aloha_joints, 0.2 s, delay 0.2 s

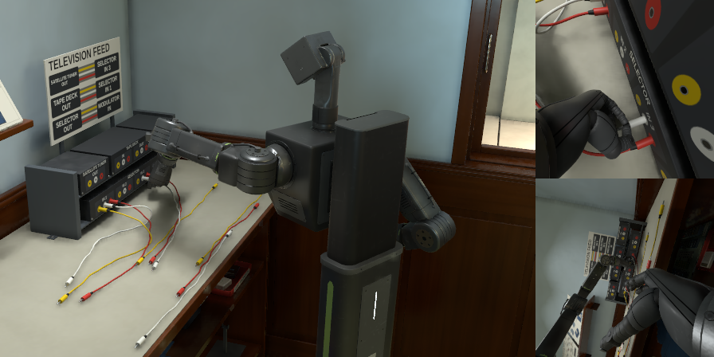R joints -48 10 7 126 131 -57 1, 243 -118 63, 2 86 51, 98 8 -18, 81, tips 13 -11 103, 18 89 104, 4 90 105, -10 90 102, -23 87 86. L joints 95 13 -117 61 -99 62 17, 701 105 46, 77 -25 -59, 35 -60 72, 0, tips 14 -31 90, 16 -45 92, 6 -37 53, -8 -34 48, -18 -34 44. Torso joints 631. Base. Camera -1148 1275 892, 69 -63 -36, -66 -75 3
[1.655, 0.230, -2.035, 1.066, -1.729, 1.079, 0.298, 0.00, 0.014, -0.031, 0.090, 0.016, -0.045, 0.092, 0.006, -0.037, 0.053, -0.008, -0.034, 0.048, -0.018, -0.034, 0.044, -0.845, 0.176, 0.114, 2.203, 2.292, -0.999, 0.016, 1.00, 0.013, -0.011, 0.103, 0.018, 0.089, 0.104, 0.004, 0.090, 0.105, -0.010, 0.090, 0.102, -0.023, 0.087, 0.086, 0.631, 0.000, 0.000, 0.000]

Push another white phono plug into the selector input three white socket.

[1.656, 0.229, -2.035, 1.069, -1.735, 1.079, 0.307, 0.01, 0.016, -0.046, 0.082, 0.019, -0.031, 0.081, 0.006, -0.037, 0.055, -0.008, -0.034, 0.048, -0.018, -0.034, 0.043, -0.844, 0.176, 0.113, 2.202, 2.291, -0.998, 0.016, 1.00, 0.013, -0.010, 0.103, 0.018, 0.089, 0.104, 0.003, 0.090, 0.105, -0.011, 0.090, 0.102, -0.024, 0.088, 0.086, 0.631, 0.000, 0.000, 0.001]
